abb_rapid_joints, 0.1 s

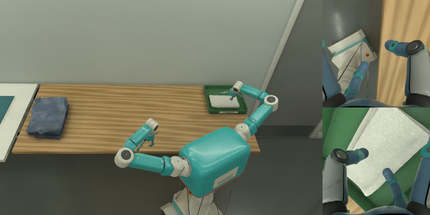R joints 80 103 -82 100 -98 63 62, 479 -592 116, 38 -27 -88, -65 60 -46, 36, tips 0 -25 123, 94 0 111, 0 24 123, -96 0 108. L joints 98 86 -73 133 -78 88 87, 366 296 161, 16 7 -98, 93 32 18, 40, tips 0 26 123, 96 0 108, 0 -27 123, -96 0 108. Torso joints 352. Base. Camera -614 844 1643, 59 -39 -71, -52 -86 4
T_ROB_R: MoveAbsJ [79.5,102.8,-81.8,100.1,-98.3,62.8,62.3], vmax, fine, tool0;
T_ROB_R: g_MoveTo 35.7;
T_ROB_R: Set_thumb [0.0,-24.7,123.3];
T_ROB_R: Set_index [93.8,0.0,110.7];
T_ROB_R: Set_middle [0.0,24.4,123.1];
T_ROB_R: Set_ring [-96.1,0.0,108.4];
T_ROB_L: MoveAbsJ [98.0,86.4,-73.5,132.9,-77.9,88.1,87.0], vmax, fine, tool0;
T_ROB_L: g_MoveTo 40.1;
T_ROB_L: Set_thumb [0.0,26.4,122.8];
T_ROB_L: Set_index [96.2,0.0,108.3];
T_ROB_L: Set_middle [0.0,-27.1,123.3];
T_ROB_L: Set_ring [-96.2,0.0,108.5];
Set_torso [352.4];
Set_base [0.0,0.0,0.0];

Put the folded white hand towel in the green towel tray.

T_ROB_R: MoveAbsJ [78.2,107.0,-82.0,102.2,-97.9,61.9,62.8], vmax, fine, tool0;
T_ROB_R: g_MoveTo 36.1;
T_ROB_R: Set_thumb [0.0,-24.8,123.4];
T_ROB_R: Set_index [96.2,0.0,108.1];
T_ROB_R: Set_middle [0.0,24.7,123.2];
T_ROB_R: Set_ring [-95.5,0.0,109.0];
T_ROB_L: MoveAbsJ [97.8,86.4,-73.5,132.7,-78.1,88.0,86.7], vmax, fine, tool0;
T_ROB_L: g_MoveTo 40.0;
T_ROB_L: Set_thumb [0.0,27.0,122.9];
T_ROB_L: Set_index [96.0,0.0,108.3];
T_ROB_L: Set_middle [0.0,-27.8,123.5];
T_ROB_L: Set_ring [-96.7,0.0,108.9];
Set_base [0.0,-1.9,2.1];
